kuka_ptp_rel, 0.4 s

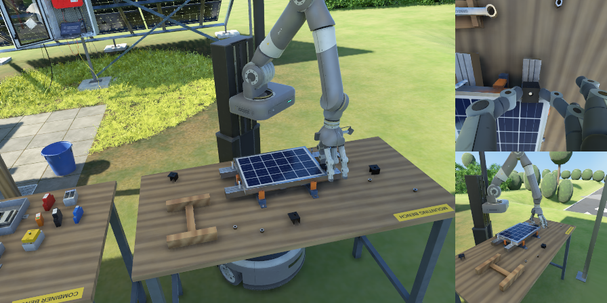R joints -10 30 -15 131 7 23 12, 455 -43 96, 0 -6 -100, 84 -54 3, 31, tips 0 -29 175, 30 95 176, 0 26 178, -30 95 177. Torso joints 866. Base. Camera 1006 -1094 869, -64 58 -51, 71 70 -9

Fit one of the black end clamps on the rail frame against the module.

PTP_REL {A1 -0.31, A2 0.37, A3 -0.14, A4 0.02, A5 0.24, A6 -0.54, A7 0.49}
GRIP(16.0)
SET_middle({middle_x 0.0, middle_y 1.0, middle_z 0.0})
